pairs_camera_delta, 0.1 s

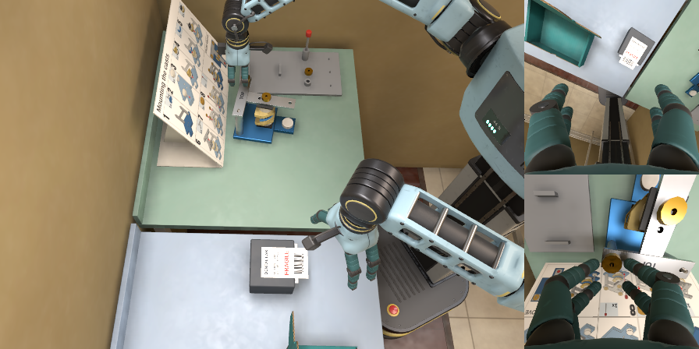R -66 -282 1276, -2 47 88, -1 88 -47, 31, tips 19 -24 131, 19 24 131, -19 23 131, -19 -23 131. L 142 126 790, -2 47 88, -43 -80 42, 112, tips 19 66 131, 19 -66 131, -19 -66 131, -19 66 131. Camera 1139, 2 -47 -88

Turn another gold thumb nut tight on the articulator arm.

R: position x=+3 y=+9 z=-6 rotation rx=+0.7 ry=-16.0 rz=-30.2 grip=-1 thumb thumb_x=+0 thumb_y=+0 thumb_z=+0 index index_x=+0 index_y=+0 index_z=+0 middle middle_x=+0 middle_y=+0 middle_z=+0 ring ring_x=+0 ring_y=+0 ring_z=+0 | L: position x=+0 y=+0 z=+0
